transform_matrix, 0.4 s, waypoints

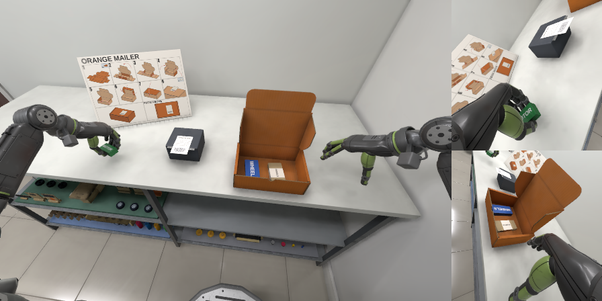R 478 -293 916, -1 1 -100, 71 71 0, 96, tips 15 -14 122, 21 107 124, 4 108 124, -13 108 121, -28 105 101. L 515 485 863, 4 8 -100, -87 50 0, 27, tips 16 -24 124, 21 -68 125, 4 -66 125, -13 -64 122, -28 -63 109. Base. Head 7 46. Camera 102 11 1337, 69 8 -72, 12 -99 0
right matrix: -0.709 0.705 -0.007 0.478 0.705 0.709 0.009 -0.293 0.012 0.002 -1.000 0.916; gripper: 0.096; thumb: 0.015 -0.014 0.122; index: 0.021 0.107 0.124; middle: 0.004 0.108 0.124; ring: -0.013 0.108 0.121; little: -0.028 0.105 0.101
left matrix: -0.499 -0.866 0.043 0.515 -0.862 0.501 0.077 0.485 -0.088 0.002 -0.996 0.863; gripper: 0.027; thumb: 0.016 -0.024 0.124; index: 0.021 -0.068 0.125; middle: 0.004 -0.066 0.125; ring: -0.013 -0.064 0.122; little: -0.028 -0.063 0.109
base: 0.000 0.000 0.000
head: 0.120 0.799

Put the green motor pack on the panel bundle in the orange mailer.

right matrix: -0.709 0.705 -0.007 0.478 0.705 0.709 0.011 -0.294 0.013 0.003 -1.000 0.916
left matrix: -0.670 -0.740 0.059 0.502 -0.736 0.673 0.069 0.394 -0.091 0.003 -0.996 0.897; gripper: 0.012; thumb: 0.016 -0.033 0.122; index: 0.021 -0.064 0.124; middle: 0.004 -0.064 0.125; ring: -0.013 -0.062 0.122
